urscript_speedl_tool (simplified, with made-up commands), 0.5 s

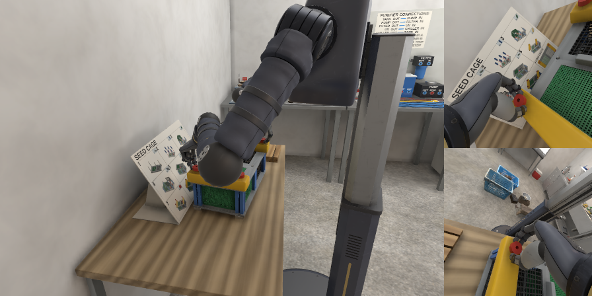R 167 465 1162, 0 100 0, 85 0 -52, 24, tips 15 27 124, 24 67 125, 6 65 125, -10 42 56, -22 42 51. L -111 465 905, 0 100 -1, 67 0 -74, 24, tips 16 -27 124, 24 -65 126, 6 -66 125, -10 -42 57, -22 -41 52. Base. Camera 647, -1 40 92, 100 3 0

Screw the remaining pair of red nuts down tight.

right: speedl(in_tool([0.000, -0.001, 0.001, 0.01, 0.01, 1.75]), a=5)
right: rq_move(232)
right: set_thumb([0.000, 0.000, 0.000])
right: set_index([0.000, 0.000, 0.000])
right: set_middle([0.000, 0.000, 0.000])
right: set_ring([0.000, 0.000, 0.000])
right: set_little([0.000, 0.000, 0.000])
left: speedl(in_tool([0.001, 0.001, 0.000, 0.00, -0.01, 1.65]), a=5)
left: rq_move(232)
left: set_thumb([0.000, 0.000, 0.000])
left: set_index([0.000, 0.000, 0.000])
left: set_middle([0.000, 0.000, 0.000])
left: set_ring([0.000, -0.002, -0.002])
left: set_little([0.000, 0.000, 0.000])
set_base([0.000, 0.000, 0.000])
